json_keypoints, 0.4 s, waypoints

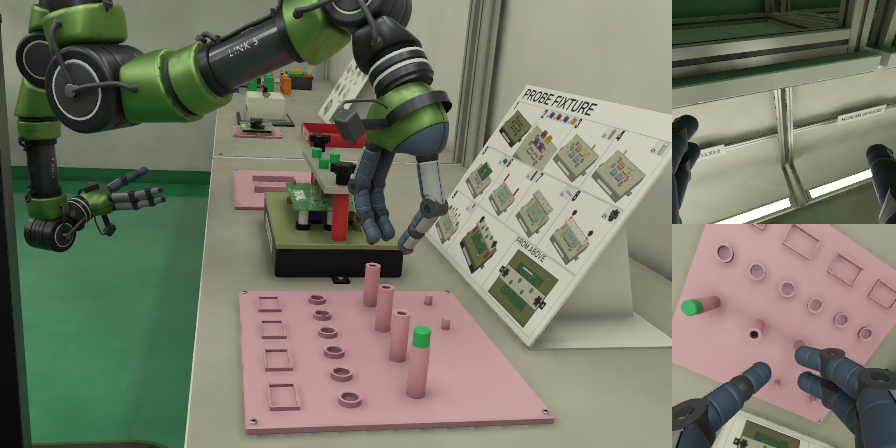R 486 -480 128, -2 3 -100, -56 83 4, 19, tips 0 -19 146, 12 17 147, -12 18 147. L 148 365 -28, 91 27 31, -32 94 14, 126, tips 0 75 145, 12 -74 147, -12 -74 147. Base. Camera 312 -1118 325, 17 95 -28, 99 -16 6
{"right": {"points": [488.2, -483.9, 247.7, 496.5, -496.3, 127.0, 474.7, -464.0, 128.5], "thumb": [0.0, -18.8, 146.1], "index": [11.5, 17.0, 146.6], "middle": [-11.5, 17.6, 147.0]}, "left": {"points": [38.6, 331.9, -64.7, 124.4, 432.9, -18.1, 171.8, 296.2, -37.9], "thumb": [0.0, 75.1, 145.5], "index": [11.5, -74.0, 146.6], "middle": [-11.5, -74.0, 146.6]}, "base": [0.0, 0.0, 0.000]}

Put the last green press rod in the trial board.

{"right": {"points": [499.9, -589.1, 218.6, 507.4, -603.1, 98.0, 487.1, -568.7, 99.4], "thumb": [0.0, -18.5, 146.0], "index": [11.5, 16.7, 146.6], "middle": [-11.5, 17.7, 146.9]}, "left": {"points": [38.8, 331.3, -64.6, 124.6, 432.4, -18.1, 172.0, 295.7, -37.7], "thumb": [0.0, 75.2, 145.4], "index": [11.5, -74.1, 146.5], "middle": [-11.5, -74.1, 146.5]}, "base": [-0.2, 0.1, 0.000]}
